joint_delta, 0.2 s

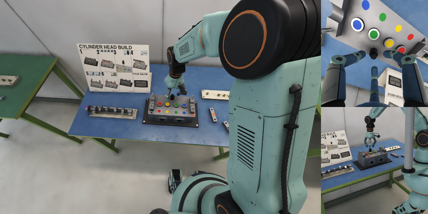R joints -20 29 101 -3 43 -67, 458 178 147, -1 1 -100, 1 100 1, 47, tips 0 -32 146, 28 16 147, -26 15 146. Torso joints 283. Base. Camera 38 214 736, 49 3 -87, 7 -100 0

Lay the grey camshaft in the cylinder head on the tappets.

R462467493483526579508t500496500i503502500m495503500 B500500500
